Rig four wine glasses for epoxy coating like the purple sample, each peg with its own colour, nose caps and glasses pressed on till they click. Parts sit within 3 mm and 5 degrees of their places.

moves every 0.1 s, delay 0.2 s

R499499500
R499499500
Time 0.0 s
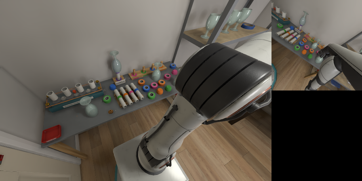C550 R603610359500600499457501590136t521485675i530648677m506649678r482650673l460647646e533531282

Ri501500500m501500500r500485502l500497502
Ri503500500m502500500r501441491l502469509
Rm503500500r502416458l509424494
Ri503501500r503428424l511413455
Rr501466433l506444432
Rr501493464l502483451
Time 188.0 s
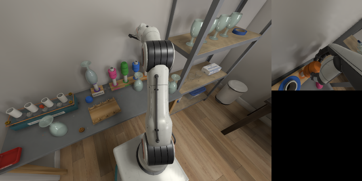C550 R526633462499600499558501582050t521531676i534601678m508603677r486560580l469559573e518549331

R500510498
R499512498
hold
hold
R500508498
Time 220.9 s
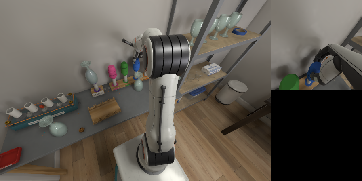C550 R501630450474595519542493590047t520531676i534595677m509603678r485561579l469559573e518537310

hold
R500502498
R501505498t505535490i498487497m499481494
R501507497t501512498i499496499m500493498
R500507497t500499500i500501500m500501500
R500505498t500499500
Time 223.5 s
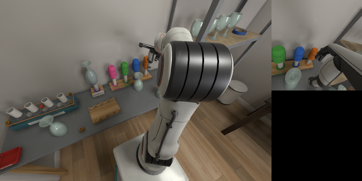C550 R529623423485598509518494598086t521513677i534620678m509620678r486557594l469556584e524531288

R533506469497491494500
R534508468497491494500
R533510468498491495500
R530512472498492495500
R525514476498494496500
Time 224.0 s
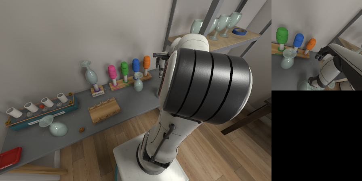C550 R547626406495600504501496600087t521513677i534620678m509620678r486557594l469556584e523530279

R516513484498496497500
R509511491498497498500
R504507497
R501503499499500499500
hold
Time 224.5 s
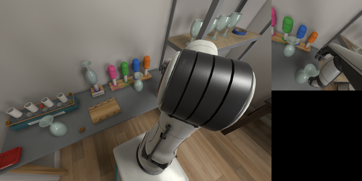C550 R557633396499600502491498600087t521513677i534620678m509620678r486557594l469556584e523530277

hold
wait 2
R499500500
R498500500
hold
hold
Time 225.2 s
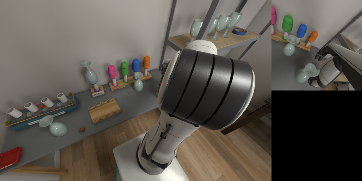C550 R557633396500600502492498600087t521513677i534620678m509620678r486557594l469556584e523530278

hold
R500506498
R500512496
R501518496
R500520497t500504500i500497500m500497500
R500518498t500506500i500494500m500495500
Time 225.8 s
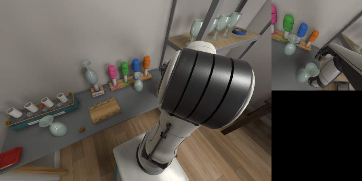C550 R557636396500600501492499600087t521513677i534620678m509620678r486557594l469556584e523530278

R500512499501500500500t500506500
R500506499t500505500i500495500m500495500
Rt500504500i500495500m500495500
Rt500504500i500495500m500495500
Rt500499500i500500501m500501500
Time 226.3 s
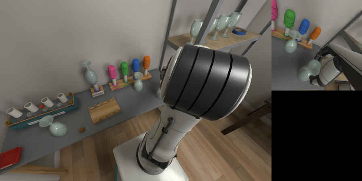C550 R557644395500600502491498600075t521519677i534614678m509615678r486557594l469556584e525530281

Rt501508499i500497500m500497499r500500498l501500499
Rt501517498i499493499m500493498r500500496l501501496
Rt501524497i499488498m500488498r500500496
Rr500500496l501501496
R499495499t501524497i499487499m500487498r500500496l501501497
R499489499r500500496l501501497
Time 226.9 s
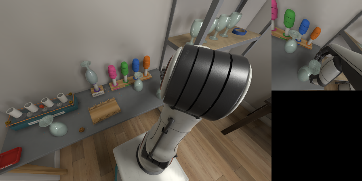C550 R557644395500600502491498600069t521522676i534611678m509613677r486557591l470557581e525530281

R500481500r500501496l500501497
R500477500r500501496l500501497
R500479500
R500484500r500501496l500501497
R500491500
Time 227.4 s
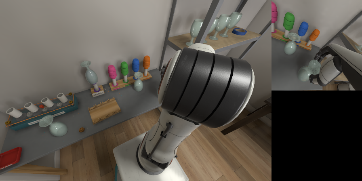C550 R557638395500600502491498600068t521522677i534610678m509612678r486557585l470558576e523530278

hold
Rr499502498l500500498
hold
R500498500
R499493500t502525496r500502499
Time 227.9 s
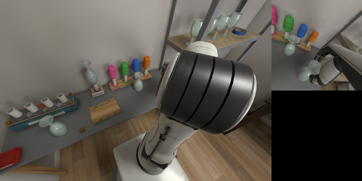C550 R557634395500600502492498600068t521522677i534610678m509612678r486559581l469559573e522530276

R499487500
R498480503
R497474506
R494468511
R491463517
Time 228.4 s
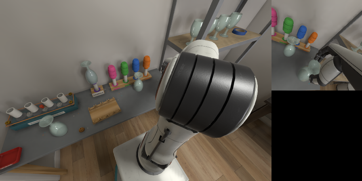C550 R557629395500600502492498600068t521522677i534610678m509612678r486561579l469559572e522530275

R489460524
R486458529
R484460532500504500500
R484463534500509500500
R484466534500512500500
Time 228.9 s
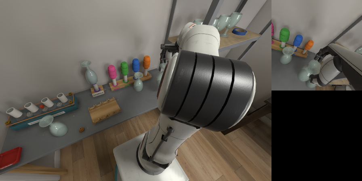C550 R552609406500600502492498600068t521522677i534610678m509612678r486561579l469559572e523530278

R483468534501513500500
R481469537501515500500
R481471539501516500500
R480472541501517500500
R480473541501517500500
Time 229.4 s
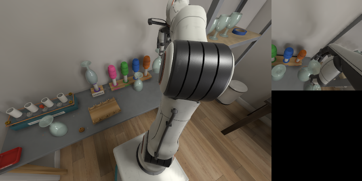C550 R543591426500600501515499599068t521522677i534610678m509612678r486561579l469559572e525531290

R480476541501515500500
R481481540501514500500
R483486536501512499500
R485490532501509499500
R488496525501507500500
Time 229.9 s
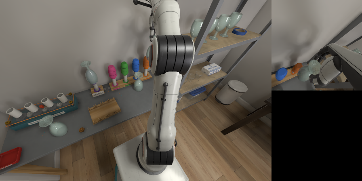C550 R533578448500600500545500590068t521522677i534610678m509612678r486561579l469559572e522540316

R490502520501506500500
R494506512501504500500
R497507505501502500500
R499504500501501500500
R500500499
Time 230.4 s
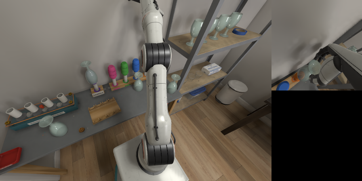C550 R526579462501600501557499582068t521522677i534610678m509612678r486561579l469559572e518554335

hold
hold
hold
hold
hold
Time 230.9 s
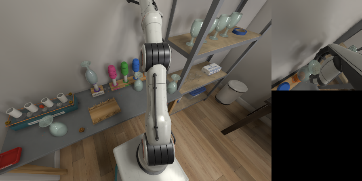C550 R526580462501600501557498582068t521522677i534610678m509612678r486561579l469559572e518553335

R500497497
hold
hold
hold
R500505498
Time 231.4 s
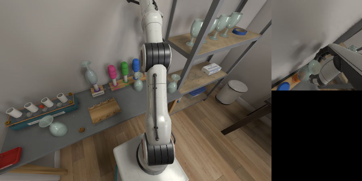C550 R526580462501600501557498582068t521522677i534610678m509612678r486561579l469559572e518553334

R501513498
R501519498499500500500
R501523498
R500527498
R500529498
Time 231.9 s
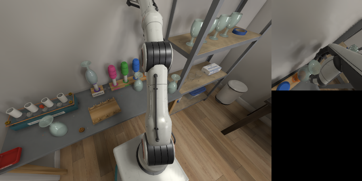C550 R527585462501600501557499582068t521522677i534610678m509612678r486561579l469559572e518551332

R500529498
R500528498
R500524498
R500518499
R500511499
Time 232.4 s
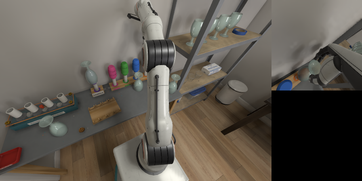C550 R527602462501600500557499582068t521522677i534610678m509612678r486561579l469559572e518548329

R500507498
R500502499
hold
hold
R500499498
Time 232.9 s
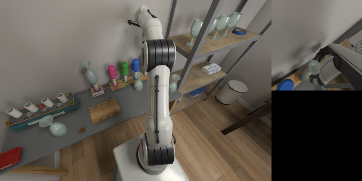C550 R527609462501600501557499582068t521522677i534610678m509612678r486561579l469559572e518547328

R500500498t501519497i499491499m500491498
Rt500506500i500497500m500497500
R500499499t500499500i500501500m500501500
Rt500499500i500501500
Rt500499500i500502500m500502500
Rt500498500i500503500m500502500
R500498499t500495500i500506500m500506500r500499502l500499502
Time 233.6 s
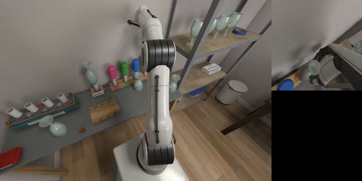C550 R527609462501600500557499582073t521519677i534612678m509614678r486561579l469559572e518548328

R500494499t500495500l501496504
R500489499501500500500t500497500m500503500r500497509l500499506
R500487499i499501500r500498506l502497506
R499488499t500504500i499497500m500497500r500498511l501499509
Rt500509500i500492500m500492500
Rt500512500i500489500m500488500
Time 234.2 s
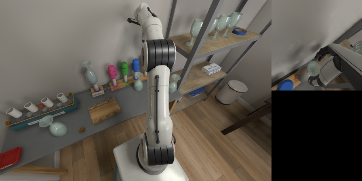C550 R526606462501600501557498582083t521514677i534618678m509619678r486558586l469557578e518547328

Rt500511500i500488500m500488500
R501500499t500510500i500487500m500488500
Rt500510500i500494500m500495500
R500500499t500503500i500494500m500495500
Rt500504500m500496500
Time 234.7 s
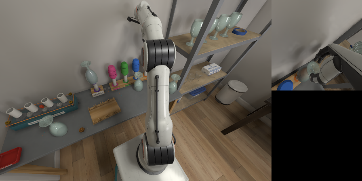C550 R526605462501600501557498582054t521528677i534603679m509604678r486557594l470555584e518547328

R500500498t500502499i500496499m500497499
Rt501511497i499494498m500494498r500500497l501501497
Rt500501500i500501500m500499500r500500501l501500500
R500499499i500502501r500500501l500500501
R500500499m500502501
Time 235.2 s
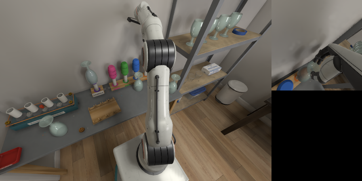C550 R526605462501600501557498582038t522537676i533595678m509597677r486557593l470556584e518547328

R500503499i500501500
R500507499
R500509499
R500513499
R501518499
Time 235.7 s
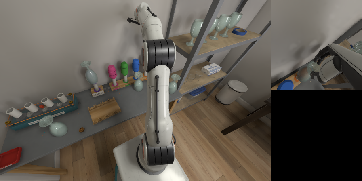C550 R526606462501600501557498582041t521535677i533597678m509597678r486557594l469556585e518547328

R501522500
R501525500
R501528500
hold
Rt499500501m500501501
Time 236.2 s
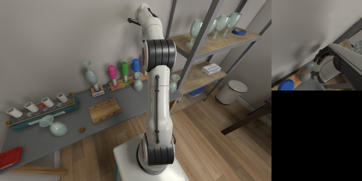C550 R526606463499600502557499582040t522536676i533598678m509597677r486557594l469556585e519547329

R500524500t499502500i500498500m500499500r500500499l501500499
R500518500t500507499i500496499m500497499r500500496l501501497
R500511500t500512498i499494499m500494499l501501496
R501503500t501510498m500496499
R501497501t500499500i500504500m500504500l501500500
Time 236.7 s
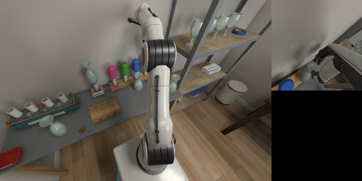C550 R526606462499600501557499582036t522538676i533596677m509595677r486557592l470556583e519547329

R501492500t499480502i501518501m500518501r500500502l500499502
Rt499469502i501526501m500526501r500500503
R500496498t499474501i500521500m500521501l500500503
R499500498i500511500r500500502l500500502
R499501498t500495500
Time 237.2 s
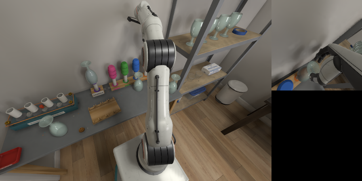C550 R526605462501600501557499582070t521522677i534613678m509613678r486557592l470556583e518548328

R500501498
R501501499
R501501499
R500501499
R500501499
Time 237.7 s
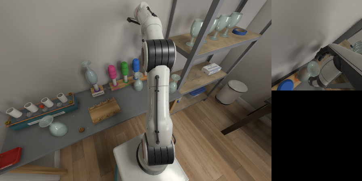C550 R526606462501600501557498582086t521513676i534620678m509620678r486557594l470556585e518547328

hold
R500501499
R500501499
R500503499
R500506499
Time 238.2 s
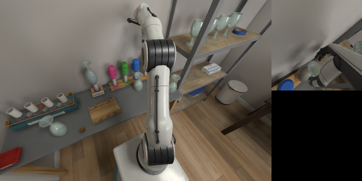C550 R526607462501600501557498582086t521513676i534620678m509620678r486557594l470556585e518547328

R500507498
R500506498t500504500i500497500m500497500
R500503499t500506500i500495500m500495500
Rt500506500i500495500m500495500
Rt500505500i500495500m500495500
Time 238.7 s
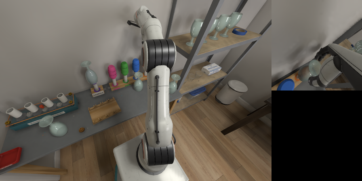C550 R526610462501600501557498582082t521515677i534618678m509618678r486557594l470556585e518547328

Rt500504500i500495500m500495500
Rt500504500i500495500m500495500
Rt500499500i500495500m500501500
Rt500501500i500499500m500499500
Rt500510499i500497500m500495499r500500498l500500498
Rt501520498i499493499m500490498r500500496l501500496
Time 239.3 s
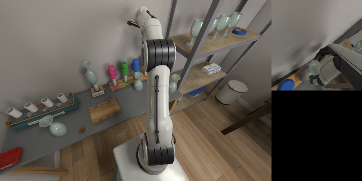C550 R526610462501600501557498582072t521519677i534610678m509613678r486557594l470556585e518547328

Rt502525496i499489498m500488497
R500496499r500500496l501501496
R500492499t501525496i499487498m499486497r499500496l501501496
R500488499r499500496
R501487498t501524496r500501496l500501497
R501489498r500501496l500501497
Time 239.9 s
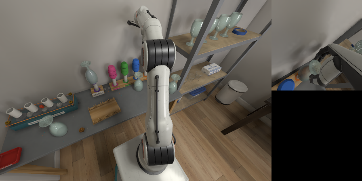C550 R526610462501600501557499582068t522522676i534610678m509612678r486557588l470556579e518547328

R500494499
Rm500487497r500501496l500501497
hold
hold
R500500499r499502498l500501499
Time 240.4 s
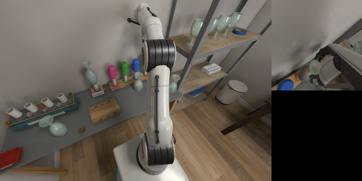C550 R526606462501600501557499582068t521522676i534610678m508612678r486558583l470558575e518547328

R500502499
R500504498
R500505498t501518498i499491499m500490498r500501499
R500505499t500506500i500497500m500497500r501500500
R500503499t500499500i500501500m500501500r500499500
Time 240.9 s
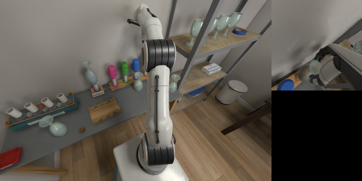C550 R526608462501600501557499582068t521522676i534610678m509612678r486560580l469559573e518547328

Rt500499500i500501500m500501500
R500500498t500499500i500502500m500502500
Rt500498500i500502500m500502500
R500499499t500495500i500507500m500506500r500500502l500499502
R500493499r500499506l501498505
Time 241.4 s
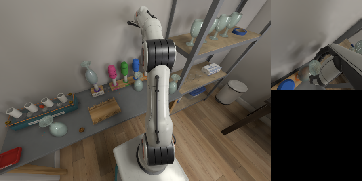C550 R526610462501600501557498582072t521519677i534611678m509614678r486559580l469559573e518547328

R501487498m500503500r500499505l500499505
R503482496500502500500r500499509l502496505
R507481493500504500500t500498500i500502500m500501500l501497505
R516488485500507500500r500499506l501499505
R525496477500511500500l500501504
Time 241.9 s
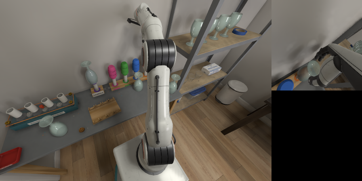C550 R527605461501600501558498581083t521514677i534618678m509619678r486558586l469557578e518547327

R531502471500515500500r500500503l501500502
R533505470500517500500l501500502
R533508470499518500500
R531509471499518500500l500500501
R530510473499518499500
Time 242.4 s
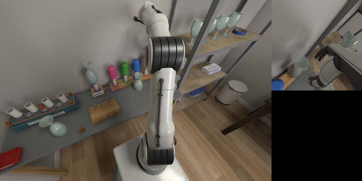C550 R540604449501600502575498566086t521513677i534620678m509620678r486557593l470555584e521541319

R529510473498518499500
R528511474498519499500
R529511474499519499500
R528512474499518499500
R528514474499518500500
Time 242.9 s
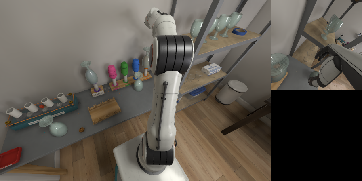C550 R556610435501600501593498536086t521513677i534620678m509620678r486557594l470555585e523539314

R528516474499518500500
R529518474499519499500
R528521475499518499500
R528525475498518500500
R522526479499515500500
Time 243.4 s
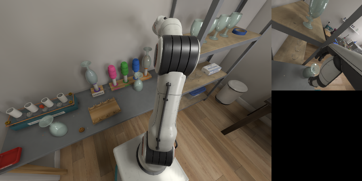C550 R572617421501600501600499502086t521513677i534620678m509620678r486557594l470555585e526538313

R517526483499512499500
R510522489499509499500
R505516495499506500500
R501507498
hold
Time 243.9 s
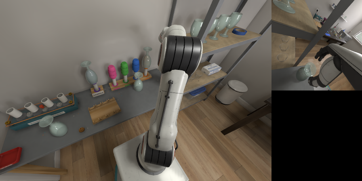C550 R583631411502600500597498476086t521513677i534620678m509620678r486557594l470555585e530540316

hold
hold
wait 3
R499500500
hold
hold
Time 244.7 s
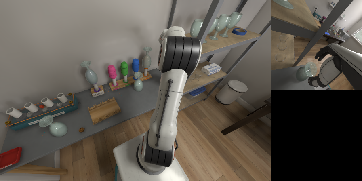C550 R583633411501600499597498474086t521513677i534620678m509620678r486557594l470555585e530541317

hold
R501505500
R501511500
R501517500500501500500
R501518501t500502500i499497500m500497500
R501517500t500505500i499495500m500495500
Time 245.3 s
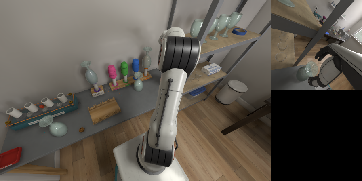C550 R583636411501600499597498474086t521513677i534620678m509620678r486557594l470555585e530542319

R500512499i500495500m500495500
R499505499t500504500i500495500m500495500
Rt500504500i500495500m500495500
Rt500504500i500495500m500499500
Rt500504500i500495500m500501500
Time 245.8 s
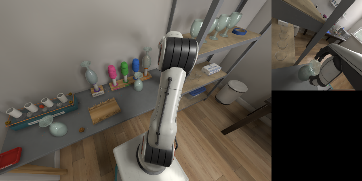C550 R583644412501600499596498474076t521517677i534614678m509615678r486557594l470555585e531543322

Rt500500499i500499500m500499500
Rt500508499i499496500m500494499r500500498l500500498
Rt501518498i499491499m500489498r500500496l501500496
R500498499t502524497i499488498m500488497r500500496l501501496
R500494499r500500496l501501496
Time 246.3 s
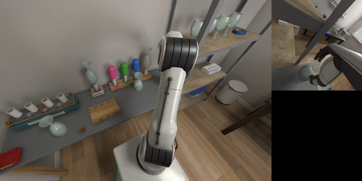C550 R583644412501600499596498474071t521520676i534611678m509613678r486557594l470555584e531543322

R500489499t501524496i499487498m500486497r500500496l501501496
R500481499t501525496r500500496
R500476499r500501496l500501497
R500478499r499501496l500501497
R500484499
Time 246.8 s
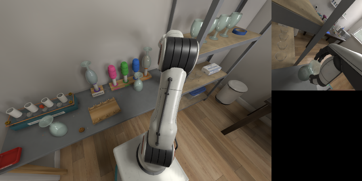C550 R583640412501600499596498474068t522521676i534609678m509611678r486557587l470557578e530543320

R500491499r499501496l500501497
hold
hold
Rr500502498l500501498
R499497498
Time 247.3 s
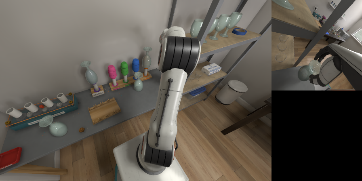C550 R583633412501600499596498473068t522521676i534609678m509611678r486558581l469558574e530542319

R498494495501499499500
R496490492501497499500
R492484489500496500500
R488478487500494500500
R482471485500492500500
